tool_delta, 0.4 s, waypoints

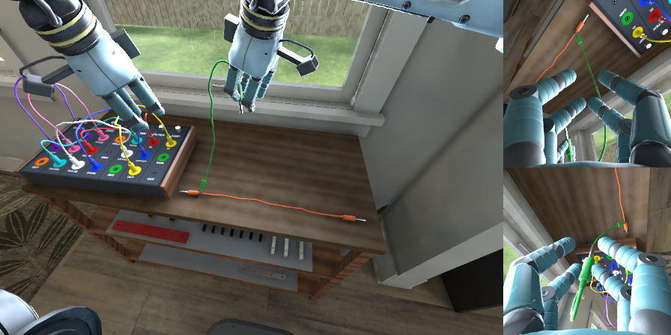R -7 201 367, -15 93 34, -46 24 -85, 23, tips 19 -20 131, 19 19 131, -19 12 133, -19 -13 134. L -186 208 320, 13 94 31, -54 -19 82, 23, tips 18 19 131, 19 -20 132, -19 -9 131, -19 8 131. Base. Camera 538, 0 75 67, 100 0 0

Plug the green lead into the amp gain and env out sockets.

R478501497503494503500t500500500i500500500m500480490r500518493 L503508485497494489501i500500500m500499500r500501500 B500500500
